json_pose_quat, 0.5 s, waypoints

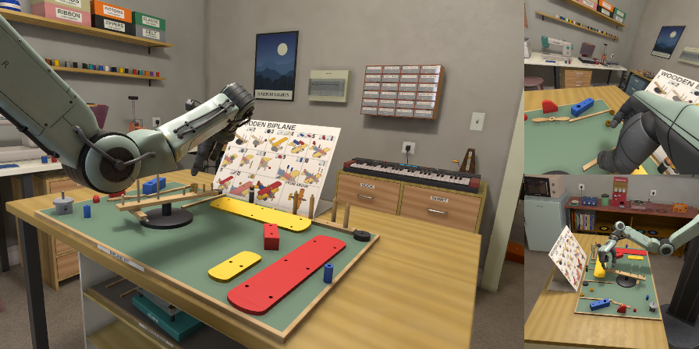R 528 -471 139, 24 33 -92, 94 -31 13, 32, tips 19 21 149, 19 91 150, 8 52 90, -13 48 80. Base. Camera -401 -254 332, 89 -41 -22, -41 -91 5
{"arm": {"position": [0.528, -0.471, 0.139], "rotation": [0.063, -0.786, -0.583, -0.196], "gripper": 0.032, "thumb": [0.019, 0.021, 0.149], "index": [0.019, 0.091, 0.150], "middle": [0.008, 0.052, 0.090], "ring": [-0.013, 0.048, 0.080]}, "base": [0.000, 0.000, 0.000]}

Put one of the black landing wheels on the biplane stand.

{"arm": {"position": [0.608, -0.544, 0.098], "rotation": [0.088, -0.887, -0.321, -0.321], "thumb": [0.019, 0.020, 0.149], "index": [0.019, 0.091, 0.149]}}
